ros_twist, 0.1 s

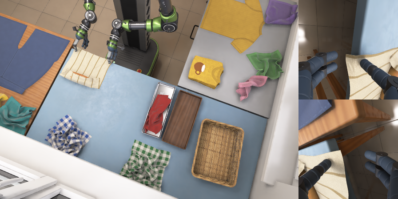R 315 -239 -10, 56 -15 -82, -79 21 -58, 61, tips 0 -40 145, 12 38 146, -12 38 146. L 320 10 -3, 58 0 -82, 82 0 58, 41, tips 0 31 146, 12 -28 146, -12 -27 146. Base. Camera 786 463 1268, -22 -7 -97, -35 94 1

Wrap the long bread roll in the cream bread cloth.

right_twist: {linear: {x: 0.008, y: -0.003, z: 0.018}, angular: {x: 0.00, y: 0.00, z: 0.00}}
right_gripper: {position: 0.050}
right_thumb: {thumb_x: 0.000, thumb_y: -0.031, thumb_z: 0.016}
right_index: {index_x: 0.000, index_y: -0.004, index_z: 0.015}
right_middle: {middle_x: 0.000, middle_y: 0.000, middle_z: 0.000}
left_twist: {linear: {x: 0.005, y: 0.004, z: 0.008}, angular: {x: 0.00, y: 0.00, z: 0.00}}
left_gripper: {position: 0.038}
left_thumb: {thumb_x: 0.000, thumb_y: -0.021, thumb_z: -0.011}
left_index: {index_x: 0.000, index_y: 0.018, index_z: 0.002}
left_middle: {middle_x: 0.000, middle_y: 0.022, middle_z: -0.002}
cmd_vel: {linear: {x: 0.000, y: 0.000}, angular: {z: 0.00}}
